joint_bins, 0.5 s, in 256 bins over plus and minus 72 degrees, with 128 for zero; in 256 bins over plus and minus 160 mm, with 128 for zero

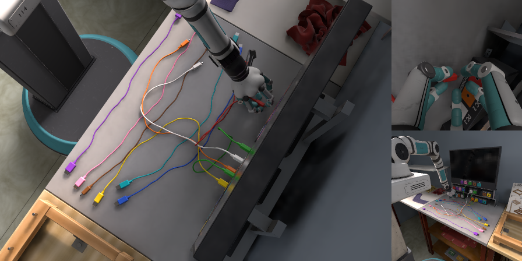R joints -20 80 77 42 -18 11, 732 189 27, 61 1 -79, 65 -58 50, 32, tips 0 -24 147, 23 -8 147, 14 20 146, -14 19 147, -23 -8 147. Torso joints 875. Base. Camera 748 -245 1274, -11 19 -98, 85 53 1

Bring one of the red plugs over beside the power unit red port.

128 129 127 128 128 128 32 128 127 128 123 130 128 125 123 128 131 124 128 128 128 128 128 128 128 128
